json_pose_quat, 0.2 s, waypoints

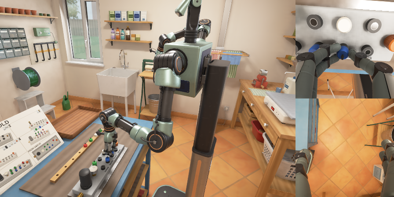R 433 -368 444, 41 -15 -90, 32 -90 29, 126, tips 0 -75 146, 12 74 147, -12 74 147. L 348 313 73, -3 0 -100, 22 -98 -1, 13, tips 0 15 145, 12 -15 146, -12 -17 146. Base. Camera -192 910 745, 43 -81 -39, -88 -48 3
{"right": {"position": [0.433, -0.368, 0.444], "rotation": [0.116, 0.956, 0.192, 0.190], "gripper": 0.126, "thumb": [0.000, -0.075, 0.146], "index": [0.012, 0.074, 0.147], "middle": [-0.012, 0.074, 0.147]}, "left": {"position": [0.348, 0.313, 0.073], "rotation": [0.003, -0.994, -0.110, 0.017], "gripper": 0.013, "thumb": [0.000, 0.015, 0.145], "index": [0.012, -0.015, 0.146], "middle": [-0.012, -0.017, 0.146]}, "base": [0.000, 0.000, 0.000]}

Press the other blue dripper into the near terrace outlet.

{"right": {"position": [0.433, -0.369, 0.444]}, "left": {"position": [0.349, 0.312, 0.074], "gripper": 0.016, "thumb": [0.000, 0.017, 0.145], "index": [0.012, -0.017, 0.146], "middle": [-0.012, -0.019, 0.146]}}
